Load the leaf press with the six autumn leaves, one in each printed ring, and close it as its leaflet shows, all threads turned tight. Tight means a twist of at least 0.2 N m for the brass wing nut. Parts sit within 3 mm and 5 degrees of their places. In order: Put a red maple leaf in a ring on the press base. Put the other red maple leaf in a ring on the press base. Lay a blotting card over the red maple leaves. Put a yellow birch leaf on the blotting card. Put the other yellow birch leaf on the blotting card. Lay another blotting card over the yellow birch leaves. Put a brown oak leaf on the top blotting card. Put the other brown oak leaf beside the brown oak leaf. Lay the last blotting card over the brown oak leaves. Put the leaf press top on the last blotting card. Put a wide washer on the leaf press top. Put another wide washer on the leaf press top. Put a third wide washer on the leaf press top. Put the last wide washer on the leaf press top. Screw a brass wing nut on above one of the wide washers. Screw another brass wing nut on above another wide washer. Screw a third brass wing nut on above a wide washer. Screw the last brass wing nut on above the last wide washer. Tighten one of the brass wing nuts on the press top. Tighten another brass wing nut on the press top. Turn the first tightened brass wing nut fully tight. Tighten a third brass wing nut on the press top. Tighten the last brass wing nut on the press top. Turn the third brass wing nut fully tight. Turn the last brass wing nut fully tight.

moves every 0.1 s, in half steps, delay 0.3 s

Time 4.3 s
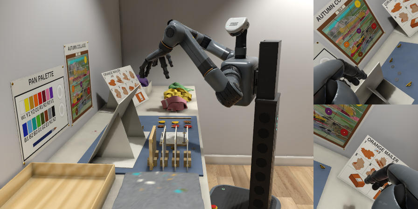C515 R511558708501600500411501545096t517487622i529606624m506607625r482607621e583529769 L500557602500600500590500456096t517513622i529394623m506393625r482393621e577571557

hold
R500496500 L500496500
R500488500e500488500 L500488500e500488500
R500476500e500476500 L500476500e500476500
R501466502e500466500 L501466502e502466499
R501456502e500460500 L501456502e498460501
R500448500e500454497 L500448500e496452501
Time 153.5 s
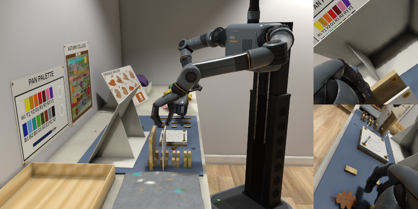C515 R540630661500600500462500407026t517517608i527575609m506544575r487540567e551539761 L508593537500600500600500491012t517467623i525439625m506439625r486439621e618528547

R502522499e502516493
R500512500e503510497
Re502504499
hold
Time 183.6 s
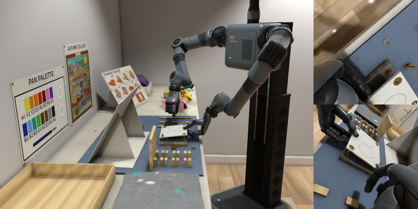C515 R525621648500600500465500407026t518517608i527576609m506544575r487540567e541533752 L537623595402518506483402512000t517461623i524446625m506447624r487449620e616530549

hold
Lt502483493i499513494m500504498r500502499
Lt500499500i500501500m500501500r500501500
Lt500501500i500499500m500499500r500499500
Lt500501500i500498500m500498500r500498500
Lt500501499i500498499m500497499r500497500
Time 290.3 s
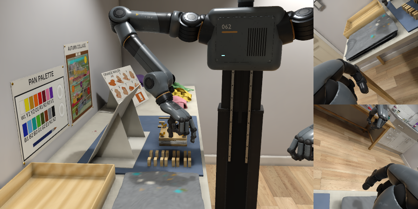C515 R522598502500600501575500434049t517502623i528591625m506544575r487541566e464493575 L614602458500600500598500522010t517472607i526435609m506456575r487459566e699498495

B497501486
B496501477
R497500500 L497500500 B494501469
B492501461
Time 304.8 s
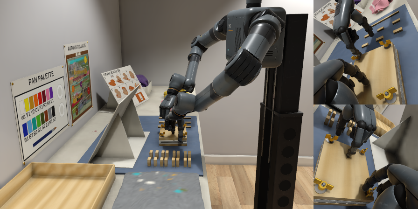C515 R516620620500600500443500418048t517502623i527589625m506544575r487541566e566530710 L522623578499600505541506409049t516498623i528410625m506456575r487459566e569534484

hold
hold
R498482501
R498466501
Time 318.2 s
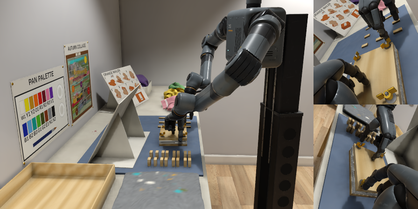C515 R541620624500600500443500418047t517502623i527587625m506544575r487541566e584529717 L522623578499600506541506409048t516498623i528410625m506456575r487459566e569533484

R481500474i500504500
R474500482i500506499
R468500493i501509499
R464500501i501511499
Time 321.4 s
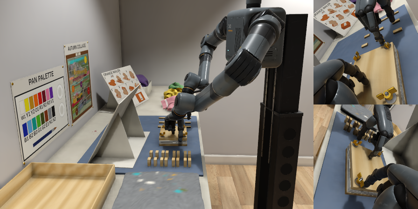C515 R538620626499600500443500418051t517502623i528595624m506544575r487541566e583528717 L522623578499600505541506409048t516498623i528410625m506456575r487459566e569533484

Ri499490501
R506494498t500504496i499491495
R500478500t500509489i499487488
R496464495499488498500t500512485i499486485
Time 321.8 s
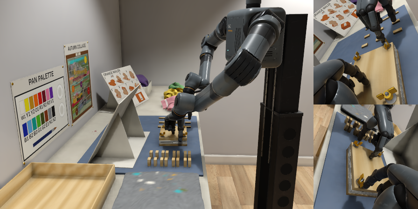C515 R538620626499600500442500418050t517502623i528593625m506544575r487541566e584528717 L522623578499600506541506409048t516498623i528410625m506456575r487459566e569533484

R494456490500472500500t500510488i499489489 Li498516501
R489462481502458499500t500510493i499490495
R484472469500448497500t500510498i499491499
R480486462500440497500t501506498i500495498m500500499r500500499
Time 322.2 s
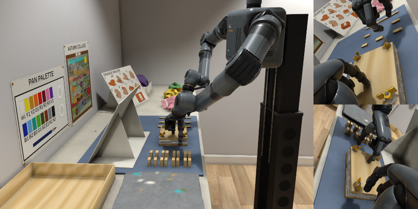C515 R538614625499600500450499413029t517515610i527577610m506544575r487541566e579521718 L523623578498600505541505409049t516498623i528410625m506456575r487459566e569534484

R482498457499438498500t501500500i500499500m500501500r500500501
R483508459499440498500t501500500i500499500m500500501e380448434
R486516465502448499500t500501501m500500501r500500501e384448420
R485520473503452500500t500501499i500497499e400452417
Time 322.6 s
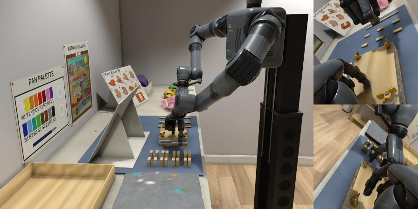C515 R535610618500600499490499401017t518523607i526569608m506544574r487541566e560511712 L522623578499600505541506409049t516498623i528410626m506456575r487459566e569534484

R486526480503452500500t499500500i500499500e425480425
R487528479502450499500t500503499i500497499m500500499r500500499e452514444 Li499515499
R493526480500456497500t500509498i499493497m500500497r500500497e473536462
R497522487500464497500t500501501i500501501m500500499r500499500e485532476
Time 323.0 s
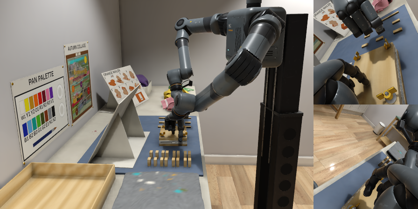C515 R532615612499600500527501404016t518523607i526567608m506544575r487540567e539503696 L523623578499600506541506409049t516498623i528410626m506456575r487459566e569533484

R496514493500476500500m500500501r500500501
Rt500496501
Rt500498500
R499502498
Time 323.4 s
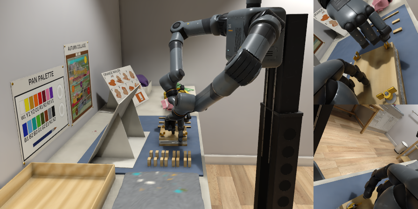C515 R532619610499600500552500414012t517526607i526566609m506544574r487540566e535509690 L522623578499600505541506409049t516498623i528410625m506456575r487459566e569533484

Li498516501
Re508510509
Re517526517
Re525536523
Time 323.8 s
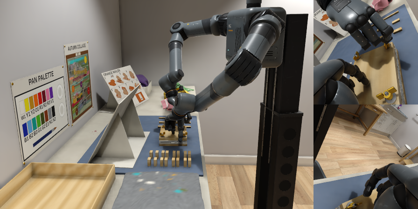C515 R532619609499600500552500415015t517525607i526568609m506544575r487540567e535509690 L522623578499600505541505409049t516498623i528409624m506456575r487459566e569533484

Re528540523
Re529540522
Re523532515
hold
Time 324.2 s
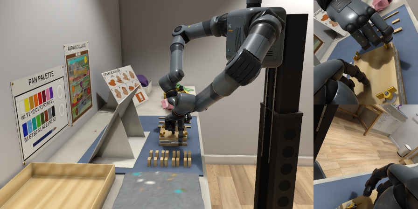C515 R532619609499600500552500415015t517525607i526568609m506544575r487540567e540516694 L523623578499600505541506409049t516498623i528409625m506456575r487459566e569533484

hold
hold
R505514503502500499500t500503500i500496500
R511526507500502497500t500509500i500495500
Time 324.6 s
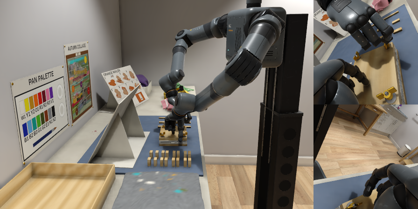C515 R532619609499600500552500415015t517525607i526568609m506544575r487540567e543520696 L523623578499600505541506409049t516498623i528410625m506456575r487459566e569533484

R507530505t500510500i500495500
R500526500t500502500i500495500
R499518498t500499500i500495500
R499508498501502502500t500498500
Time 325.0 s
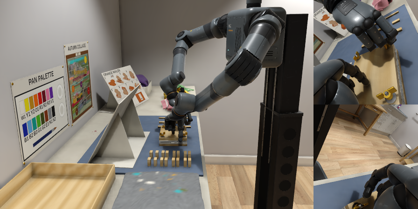C515 R534623610501600500551500414006t517531608i525563609m506544575r487540567e543522696 L523623578499600505541506409049t516498623i528410625m506456575r487459566e569533484

R497500500501516502500t500501500
R496500501500532500500t500503500
R497502503500548500500t500501499i500498499r500500499
R497502503500560500500t500504498i499494497m500500498r500500498
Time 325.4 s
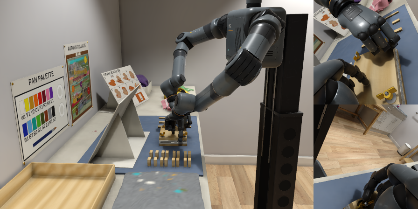C515 R534625610500600500547500412004t517531608i525559609m506544575r487540567e544523696 L523623578499600506541506409049t516498623i528410625m506456575r487459566e569533484

R498500501500564500500t501506497i499491496m500500497r500500497
R496502501500564500500i499492496r500500497
R496502501498564501500t502504499i500494497m500500497r500500497
R497502503500564503500t502503499i499495498m500500497r500500497
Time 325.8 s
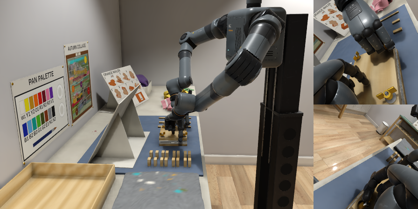C515 R534625611501600501514501401001t517533607i525558609m506544574r487541566e549524701 L523623578499600506541506409049t516498623i528409625m506456575r487459566e569533484

R497502503501564502500m500500497r500500497
R497502503501564502500m500500497
R497502503501566502500i500498498m500500497r500501498
R498502504501566502500t504503499
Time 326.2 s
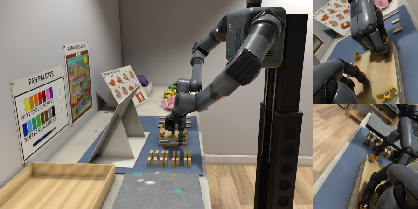C515 R534625611501600500468500405001t514533607i525557609m506544570r487541562e568536707 L523623578499600506541506409049t516498623i528410625m506456575r487459566e569533484

R498502504501566502500t504502500i500499499r500501500
R498502504501568502500i500499499m500500501r500500501
R500502503501568502500m500500502r500500502
R500502503503566503500 Li498516499
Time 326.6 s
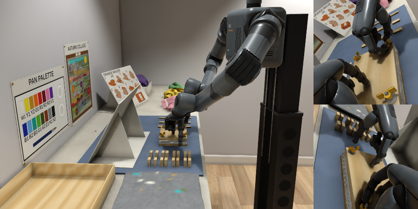C515 R534625611501600500425501434001t514533607i525558609m506544567r487542560e594553703 L523623578499600506541506409049t516498623i528410625m506456575r487459566e569533484

R500502503503566500500m500500502
R500502503503566500500
R500502503503566500500e543534424
R500502503501566502500
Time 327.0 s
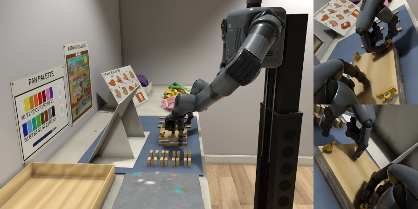C515 R534625612501600499403501477001t513534607i525558609m506544569r487542562e611564689 L523623578499600505541506409049t516498623i528409625m506456575r487459566e569533484

R500502503501566502500 Li498516501
R501502502503564500500
R501502502503560500500i500498499e510516426
R501502502502554499500e491514447
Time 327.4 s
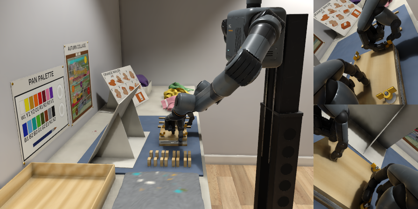C515 R534625612500600499403500524001t512534607i525558609m506544570r487542562e619570672 L523623578499600505541506409049t516498623i528409624m506456575r487459566e569534484

R501502502500548500500e473512471 Li498517501
R501502502500542500500r500499501e466510487
R501502502502526499500t507500500m500500501
Ri500499499r500499501
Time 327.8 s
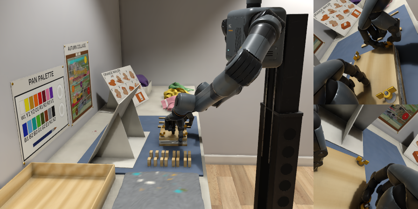C515 R535625611500600500420500560001t510534607i525558609m506544570r487542562e618573661 L523623577499600506541506409049t516498623i528409625m506456575r487459566e569533484

Rm500500502r500500501
Rr500500502
R501502504502500499500t505500500
R500502503502486499500t507497501i500502500m500500501
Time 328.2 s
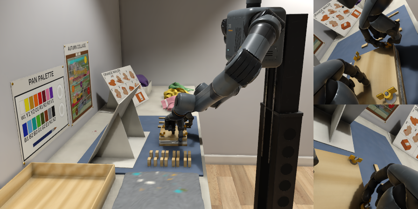C515 R535625611500600500426500568001t510534607i525558609m506544571r487540563e615574660 L523623578499600506541506409049t516498623i528410625m506456575r487459566e569533484

R500502503500470497500t506494502i501506500m500500502r500500502 Li498516500
R500502503499456498500t504492501i501510500m500500503r500500502e492488562
R498502501500448500500t504491501i501510500r500500502
R496500501500450500500t505492501i501509500
R496500498499454498500t503497500
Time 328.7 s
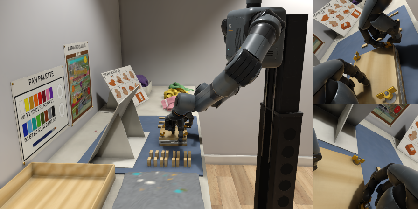C515 R535625612500600500419500559002t512533607i525559609m506544573r487541565e615573664 L523623578499600506541506409049t516498623i528409625m506456575r487459566e569533484

R496500498499466498500i500501500 Li499515499
R496498498500478500500t500501499i500498500
R497498497500486500500
R497498497500488500500
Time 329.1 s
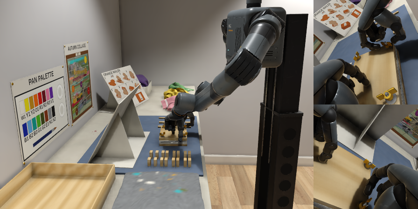C515 R535625612500600500403500524017t517523608i526570609m506544575r487541567e612569679 L522623578499600506541506409048t516498623i527410625m506456575r487459566e569533484

R499498498499490498500
R497496500500490497500 Li498515501
R496492498502486499500
R496486498500478500500e483488530
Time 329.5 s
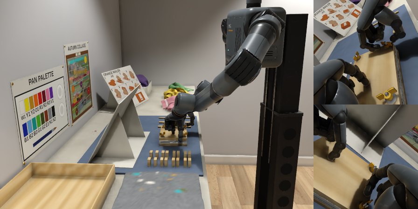C515 R534625612500600500401500513015t517524607i526568609m506544575r487541567e611568682 L522623578499600505541505409048t516498623i528410624m506456575r487459566e569533484

R494476500500466500500e474476546
R487466500500452500500
R479468500499442498500
R472472498499436498500
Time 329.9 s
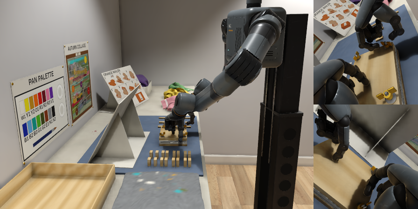C515 R534623612500600500400500503015t517524607i526568609m506544575r487541567e609566686 L523623578499600505541506409049t516498623i528409625m506456575r487459566e569533484

R466478497499432498500
R462482498500432497500
R460488500500432497500
R459492498499432498500e397422533
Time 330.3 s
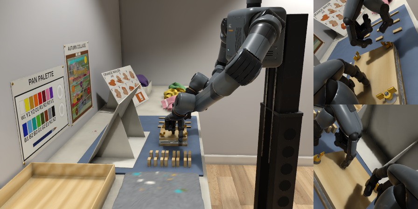C515 R530615612500600500410500457015t517524607i526568609m506544575r487541567e595555701 L523623578499600505541505409049t516498623i528410625m506456575r487459566e569533484

R457496499499432498500
R457498499499434498500
R457504499499434498500
R456508501500432497500
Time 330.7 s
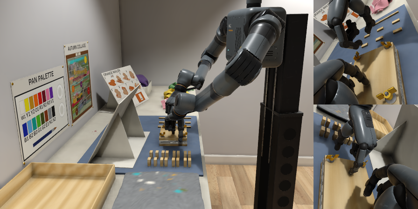C515 R524613611500600501437501422015t517524607i526568609m506544575r487541567e579544707 L523623578499600505541506409049t516498623i528410625m506456575r487459566e569533484

R456510501500432497500e409448462
R459514498500434497500
R465518496500434497500
R469520498500436497500
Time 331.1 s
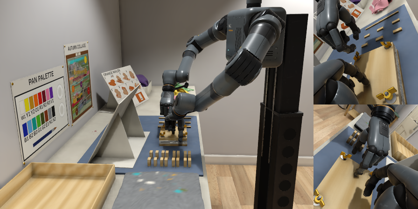C515 R514614612499600501489501401015t517524607i526568609m506544575r487541567e553525703 L523623578499600505541505409049t516498623i528410625m506456575r487459566e569533484

R478518495500448497500
R486516496499464498500
R492510497499480498500
hold
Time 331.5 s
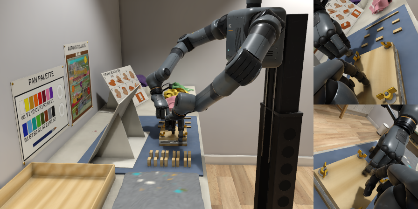C515 R508617612500600501530501405015t517524607i526568609m506544575r487541567e545527695 L523623578499600505541506409049t516498623i528410625m506456575r487459566e569533484

hold
hold
R503514503501496502500t500505500i499495500
R508524506501494502500t500510500i499490500
